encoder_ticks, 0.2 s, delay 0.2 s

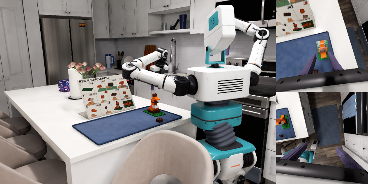R joints -14 147 50 77 144 -115 34, 356 -261 422, 0 0 -100, 0 -100 0, 128. L joints 110 50 -80 117 -83 104 81, 428 217 202, 27 6 -96, 23 -97 0, 51. Torso joints 370. Base. Camera -1009 858 527, 92 -32 -22, -34 -94 -2
1885,3716,2618,2928,3688,741,2434,128,3297,2620,1142,3382,1104,3230,2964,51,370,0,0,2048

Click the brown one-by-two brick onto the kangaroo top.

1884,3716,2618,2929,3687,742,2434,128,3417,2670,1135,3487,1240,3247,3041,90,370,0,0,2048
